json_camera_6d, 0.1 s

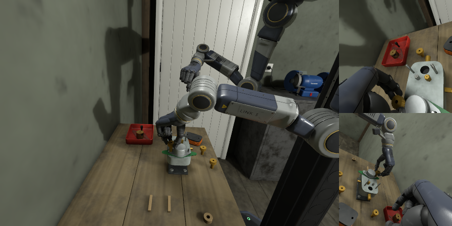R 96 -115 798, -21 97 12, -43 2 -90, 10, tips 15 29 125, 15 65 125, 6 43 74, -10 40 66, -21 39 59. L 8 101 570, -6 92 39, 64 33 -69, 18, tips 16 -31 124, 24 -63 126, 6 -64 124, -10 -42 56, -22 -41 51. Base. Camera 430, 6 -92 -39
{"right": {"position": [0.096, -0.115, 0.798], "rotation": [0.881, 0.237, -0.410, -0.427, 0.023, -0.904], "gripper": 0.010, "thumb": [0.015, 0.029, 0.125], "index": [0.015, 0.065, 0.125], "middle": [0.006, 0.043, 0.074], "ring": [-0.010, 0.040, 0.066], "little": [-0.021, 0.039, 0.059]}, "left": {"position": [0.008, 0.101, 0.570], "rotation": [0.762, -0.213, 0.611, 0.645, 0.331, -0.689], "gripper": 0.018, "thumb": [0.016, -0.031, 0.124], "index": [0.024, -0.063, 0.126], "middle": [0.006, -0.064, 0.124], "ring": [-0.010, -0.042, 0.056], "little": [-0.022, -0.041, 0.051]}, "base": [0.000, 0.000, 0.000]}

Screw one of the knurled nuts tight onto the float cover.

{"right": {"position": [0.096, -0.115, 0.799], "rotation": [0.881, 0.237, -0.410, -0.427, 0.023, -0.904], "gripper": 0.010, "thumb": [0.015, 0.028, 0.125], "index": [0.015, 0.065, 0.125], "middle": [0.006, 0.044, 0.074], "ring": [-0.010, 0.040, 0.066], "little": [-0.021, 0.038, 0.059]}, "left": {"position": [0.007, 0.101, 0.569], "rotation": [0.969, -0.035, 0.243, 0.237, 0.393, -0.888], "gripper": 0.003, "thumb": [0.017, -0.046, 0.119], "index": [0.023, -0.055, 0.123], "middle": [0.006, -0.058, 0.122], "ring": [-0.011, -0.042, 0.057], "little": [-0.021, -0.041, 0.051]}, "base": [0.000, 0.000, 0.000]}
